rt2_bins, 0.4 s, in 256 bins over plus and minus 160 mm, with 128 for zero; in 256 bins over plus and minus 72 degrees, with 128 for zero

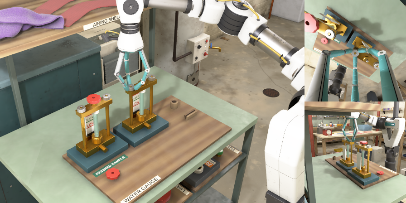R 581 98 228, 0 0 -100, 5 -100 0, 20, tips 0 -17 198, 14 8 199, -14 8 199. Base. Camera -220 805 889, 58 -59 -56, -70 -71 2

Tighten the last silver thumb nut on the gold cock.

0 128 128 128 129 128 45 247 128 128 128 128 128 128 128 128 128 128 128 128
